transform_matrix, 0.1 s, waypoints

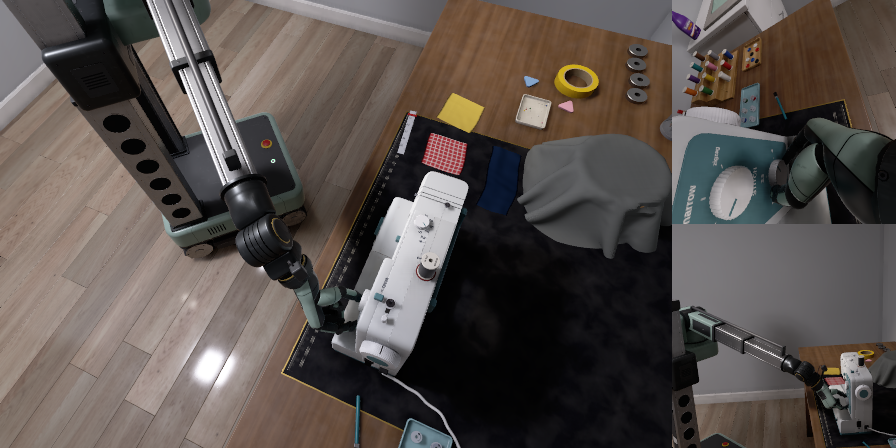R 206 -937 139, 86 -30 -41, -51 -51 -69, 19, tips 15 23 124, 15 71 125, 6 44 64, -10 42 56. Camera 105 -1134 899, 15 45 -88, 93 -36 -3
matrix: 0.006 -0.510 0.860 0.206 -0.806 -0.512 -0.298 -0.937 0.592 -0.691 -0.414 0.139; gripper: 0.019; thumb: 0.015 0.023 0.124; index: 0.015 0.071 0.125; middle: 0.006 0.044 0.064; ring: -0.010 0.042 0.056

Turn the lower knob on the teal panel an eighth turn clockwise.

matrix: -0.011 -0.491 0.871 0.206 -0.819 -0.496 -0.290 -0.937 0.574 -0.716 -0.396 0.139; gripper: 0.004; thumb: 0.016 0.035 0.121; index: 0.017 0.058 0.122; middle: 0.006 0.044 0.063
